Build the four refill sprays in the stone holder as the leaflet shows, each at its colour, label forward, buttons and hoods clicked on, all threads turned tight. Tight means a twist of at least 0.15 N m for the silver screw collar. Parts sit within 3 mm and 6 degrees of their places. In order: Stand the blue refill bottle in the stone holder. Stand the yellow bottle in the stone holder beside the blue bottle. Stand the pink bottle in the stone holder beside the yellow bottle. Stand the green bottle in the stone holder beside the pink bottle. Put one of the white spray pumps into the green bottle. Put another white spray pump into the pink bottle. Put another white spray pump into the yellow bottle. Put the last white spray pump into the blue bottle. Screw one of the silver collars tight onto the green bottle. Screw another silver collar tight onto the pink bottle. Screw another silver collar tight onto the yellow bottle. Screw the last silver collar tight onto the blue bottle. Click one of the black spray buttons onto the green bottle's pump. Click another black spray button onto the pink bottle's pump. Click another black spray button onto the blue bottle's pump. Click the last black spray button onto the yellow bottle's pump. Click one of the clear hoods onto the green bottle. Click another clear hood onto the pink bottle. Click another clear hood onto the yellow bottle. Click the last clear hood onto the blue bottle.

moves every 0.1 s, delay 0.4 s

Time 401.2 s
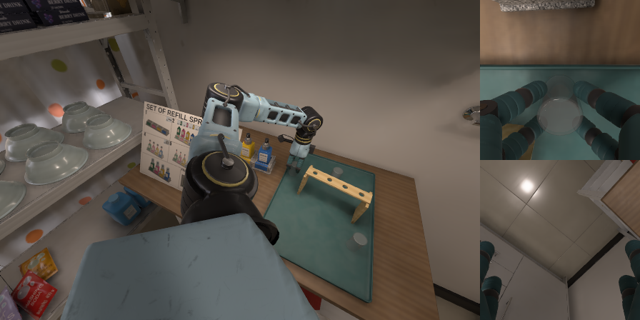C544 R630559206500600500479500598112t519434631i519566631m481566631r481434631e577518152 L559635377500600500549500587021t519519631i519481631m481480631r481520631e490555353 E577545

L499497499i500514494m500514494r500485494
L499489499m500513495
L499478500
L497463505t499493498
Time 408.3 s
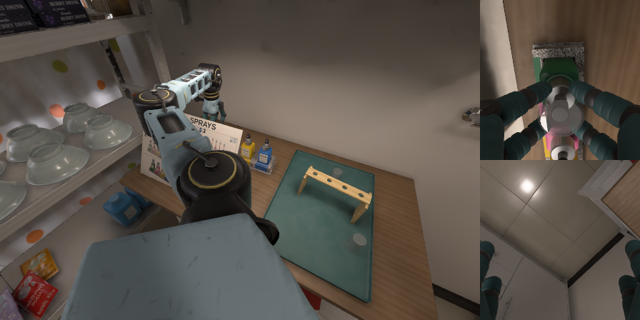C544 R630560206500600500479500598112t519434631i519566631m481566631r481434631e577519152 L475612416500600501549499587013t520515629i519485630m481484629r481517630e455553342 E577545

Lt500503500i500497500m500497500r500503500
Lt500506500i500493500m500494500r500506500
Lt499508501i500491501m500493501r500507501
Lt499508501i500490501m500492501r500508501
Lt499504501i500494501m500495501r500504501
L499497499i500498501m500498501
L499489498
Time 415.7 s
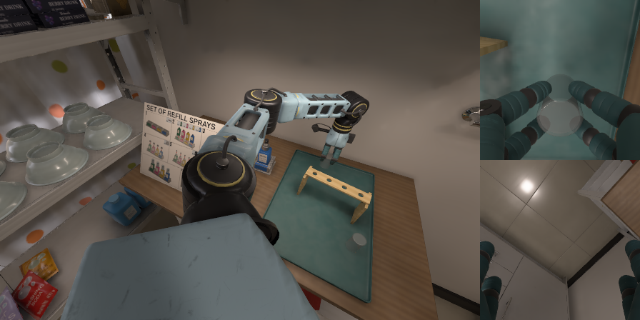C544 R629560206499600500479500598112t519434631i519566631m481566631r481434631e576519152 L585620376501600501548499588014t519515630i519485631m481483631r481517630e512556351 E577545

L440477528
L441477527
L441477527
L440478526
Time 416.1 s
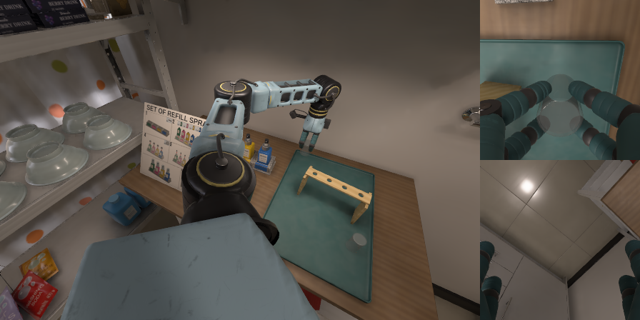C544 R630560206499600500479500598112t519434631i519566631m481566631r481434631e577519152 L565612386501600500548499588014t519515630i519485631m481483631r481517630e495553353 E577545

L439478524
L438478521e471499493
L438477518
L437478515
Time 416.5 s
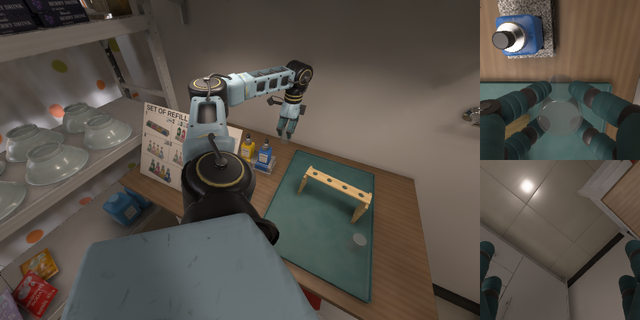C544 R630560206500600500479500598112t519434631i519566631m481566631r481434631e577519152 L545604396501600500548500588014t519515630i519485631m481483631r481517630e481550352 E577545

L436480510
L435482505
L440490501e472501486
L450503499
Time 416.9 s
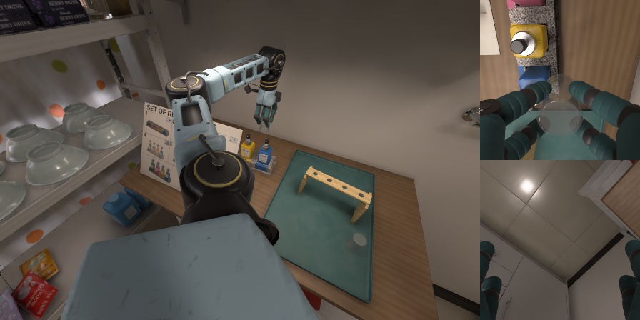C544 R630560206500600500479500598112t519434631i519566631m481566631r481434631e577519152 L524596404501600500548499588014t519515630i519485631m481483631r481517630e470549349 E577545

L464514499
L479520499
L489518499
hold
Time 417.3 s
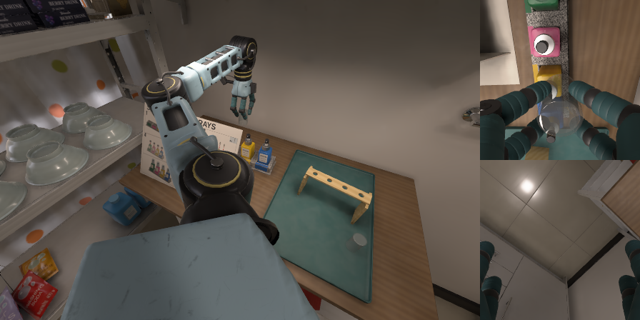C544 R630560206500600500479500598112t519434631i519566631m481566631r481434631e577519152 L503591407501600500548499588014t519515630i519485631m481483631r481517630e459548344 E577545

L498504499
hold
hold
hold
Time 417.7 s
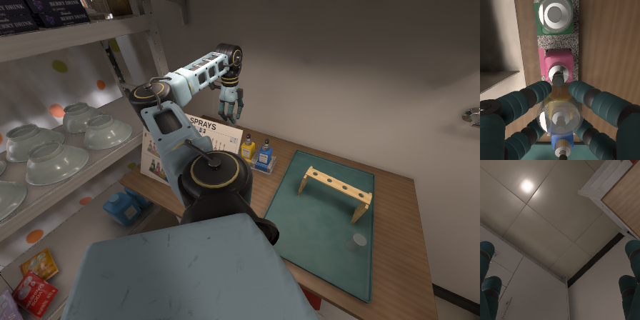C544 R630560206500600500479500598112t519434631i519566631m481566631r481434631e577519152 L493597407501600500548500588014t519515630i519485631m481483631r481517630e455549341 E577545

L499504498
L499509498499500500500
L499513498
L499514499
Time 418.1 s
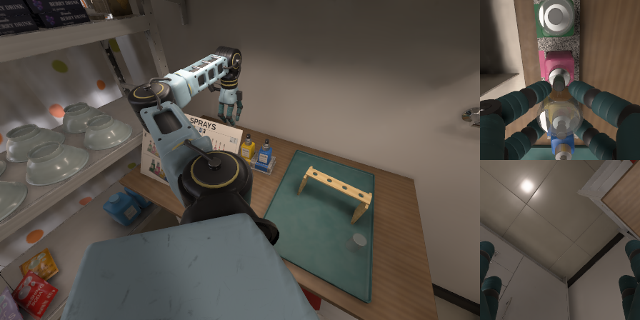C544 R630560206500600500479500598112t519434631i519566631m481566631r481434631e577519152 L493598407501600500548500588014t519515630i519485631m481483631r481517630e454549341 E577545

L499514499
L499512499
L499508498
hold
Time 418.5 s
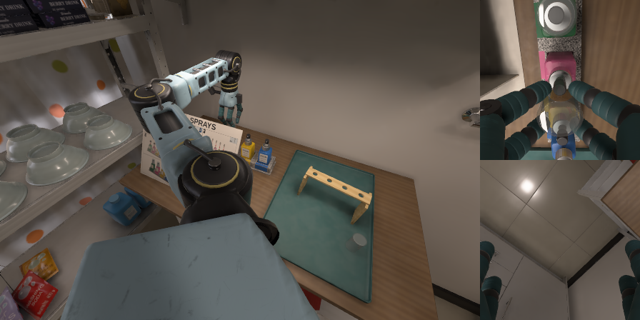C544 R630560206500600500479500598112t519434631i519566631m481566631r481434631e577519152 L493601407500600499548501588014t519515630i519485631m481483631r481517630e454550341 E577545

hold
hold
L500502499t499489496i500518492m500518492r500483493
L500505499499500500500t499488495i500520491m500521491r500480492
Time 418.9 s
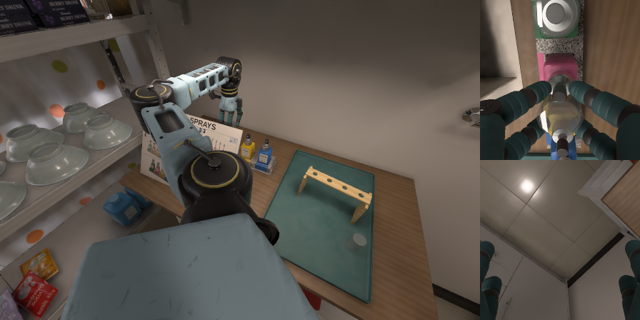C544 R630560206500600500479500598112t519434631i519566631m481566631r481434631e577519152 L493606407500600499548501588014t519515630i519485631m481483631r481517630e454550341 E577545

L500508499t499487495i500521490m500521490r500480491
L499509499
L498512499
L499513500
L499511499
